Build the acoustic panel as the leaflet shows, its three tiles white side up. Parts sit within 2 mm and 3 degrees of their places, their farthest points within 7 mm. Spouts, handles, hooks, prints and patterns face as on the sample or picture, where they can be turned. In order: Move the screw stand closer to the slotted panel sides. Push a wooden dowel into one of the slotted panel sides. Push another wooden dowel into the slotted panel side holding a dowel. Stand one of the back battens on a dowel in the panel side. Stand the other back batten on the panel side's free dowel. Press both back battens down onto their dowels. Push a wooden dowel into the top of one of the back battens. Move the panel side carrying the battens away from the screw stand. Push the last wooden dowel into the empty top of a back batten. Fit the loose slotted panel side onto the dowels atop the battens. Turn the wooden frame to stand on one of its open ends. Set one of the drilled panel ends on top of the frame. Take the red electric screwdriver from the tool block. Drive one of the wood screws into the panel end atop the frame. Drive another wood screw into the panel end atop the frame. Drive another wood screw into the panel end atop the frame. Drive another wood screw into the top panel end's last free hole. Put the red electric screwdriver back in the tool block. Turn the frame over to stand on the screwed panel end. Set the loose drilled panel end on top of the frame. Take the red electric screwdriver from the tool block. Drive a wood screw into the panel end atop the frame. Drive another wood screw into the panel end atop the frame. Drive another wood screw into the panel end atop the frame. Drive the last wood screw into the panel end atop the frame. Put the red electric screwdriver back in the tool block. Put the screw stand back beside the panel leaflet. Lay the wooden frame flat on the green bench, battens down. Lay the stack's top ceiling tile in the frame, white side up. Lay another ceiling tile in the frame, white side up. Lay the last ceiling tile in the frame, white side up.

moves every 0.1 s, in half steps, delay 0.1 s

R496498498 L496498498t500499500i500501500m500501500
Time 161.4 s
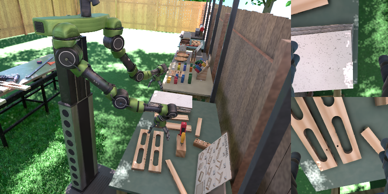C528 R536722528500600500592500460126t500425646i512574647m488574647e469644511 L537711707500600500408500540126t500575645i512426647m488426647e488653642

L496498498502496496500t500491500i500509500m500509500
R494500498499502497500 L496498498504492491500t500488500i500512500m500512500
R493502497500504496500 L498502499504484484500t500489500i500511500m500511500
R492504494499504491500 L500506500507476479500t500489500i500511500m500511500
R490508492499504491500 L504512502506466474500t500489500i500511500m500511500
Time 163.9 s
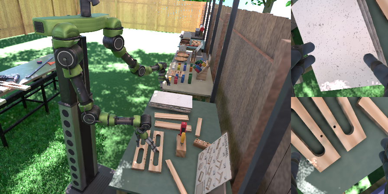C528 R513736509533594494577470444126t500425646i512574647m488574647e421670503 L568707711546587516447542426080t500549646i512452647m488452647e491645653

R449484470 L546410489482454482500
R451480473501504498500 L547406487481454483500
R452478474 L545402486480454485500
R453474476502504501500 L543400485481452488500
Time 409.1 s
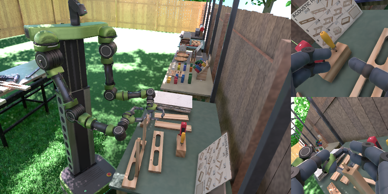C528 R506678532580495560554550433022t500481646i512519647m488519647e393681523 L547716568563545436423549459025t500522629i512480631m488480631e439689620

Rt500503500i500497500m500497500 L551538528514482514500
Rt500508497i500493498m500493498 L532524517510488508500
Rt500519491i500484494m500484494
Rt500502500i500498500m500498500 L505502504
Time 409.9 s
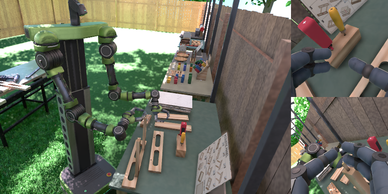C528 R506678532580495560554550433013t500484645i512514646m488515646e393681523 L554721572565553445424547455025t500522629i512480631m488480631e445689619

hold
L496498498
R498498499
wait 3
Lt500500501
Lt500506507i500494506m500494506
Lt500523516i500477515m500478515
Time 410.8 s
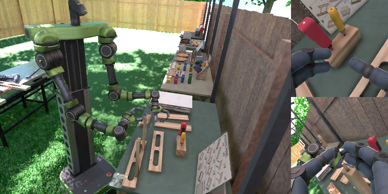C528 R506678532580495560554550433014t500484646i512515646m488515646e393681523 L554721572565553445424547455025t500522630i512480631m488480631e445689619

Lt500541516i500458516m500459516
Lt500542510i500454509m500454509
hold
Lt500516498i500484498m500484498
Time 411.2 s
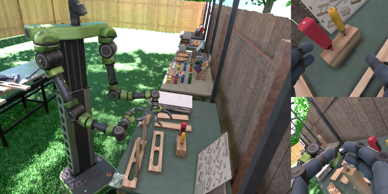C528 R506678532580495560554550433014t500484646i512515646m488515646e393681523 L554721572565553445424547455112t500564648i512435648m488436649e445689619

hold
hold
hold
R496490500e503490499 L496488498t500501500e503490499
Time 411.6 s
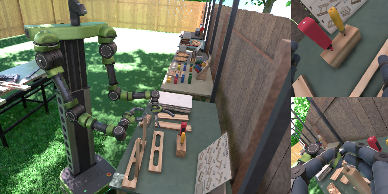C528 R506678532580495560554550433014t500484646i512515646m488515646e393681523 L554721572565553445424547455126t500574646i512426647m488427647e445689619

R496474500e503474499 L496472498e503476499
R496454498e503458499 L496452500e503458499
R496436498e503446499 L497436501e503446499
R496430500e503440499 L497430501e503442499
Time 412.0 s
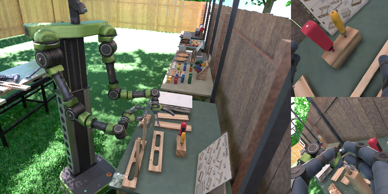C528 R506671532580495560554550433014t500484646i512515646m488515646e393676523 L554714572565553445424547455126t500575646i512426647m488427647e445684619

R497430501e503438499 L497432501e503440499
R497436501e503438499 L498434499e503440499
R497438501e503438499 L498438499e503440499
R498446499e503438499 L498444499e503440499
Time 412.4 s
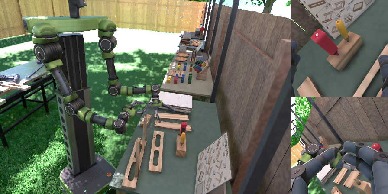C528 R506663532580495560554550433014t500484646i512515646m488515646e393667523 L554706572565553445424547455126t500575646i512426647m488427647e445675619

R496460500e503448497 L497460501e500448500
hold
R496490500
hold
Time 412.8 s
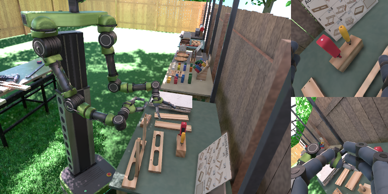C528 R506658532580495560554550433014t500484646i512515646m488515646e393661523 L554701572565553445424547455126t500575646i512426647m488427647e445669619

hold
R498496499499500502500
R496496500497502507500
R496496500492504514500
R497498503486506524500
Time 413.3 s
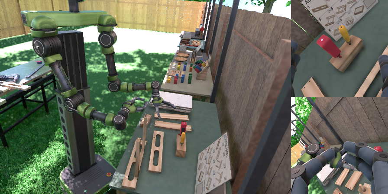C528 R506658532580496560553551432014t500484646i512515646m488515646e393661523 L554701572565553445424547455126t500575646i512426647m488427647e445669619

R498496504480508533500
R498498506478508538500
R498500506475510544500
R499500508475510544500
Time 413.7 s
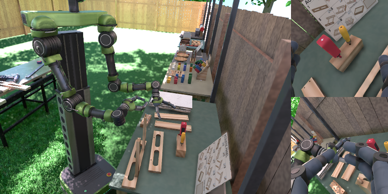C528 R507659532581519556540552424014t500484646i512515646m488515646e390662525 L554701572565553445424547455126t500575646i512426647m488427647e445669619

R501502509475512546500
R500504511475512546500
R502504512475512546500
R502506512475512546500
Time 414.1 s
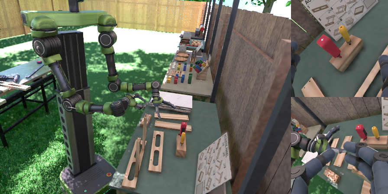C528 R507660534577542548525549417014t500484646i512515646m488515646e391662526 L554701572565553445424547455126t500575646i512426647m488427647e445669619

R504506512475512546500
R503508514475510546500
R503508514474510548500
R503510514472510547500
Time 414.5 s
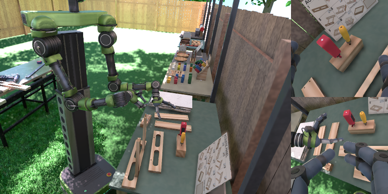C528 R508662535566565537509542410014t500484646i512515646m488515646e396660527 L554701572565553445424547455126t500575646i512426647m488427647e445669619

R503510514472512547500
R505512515473512545500
R505512515475512546500
R505512515475510546500
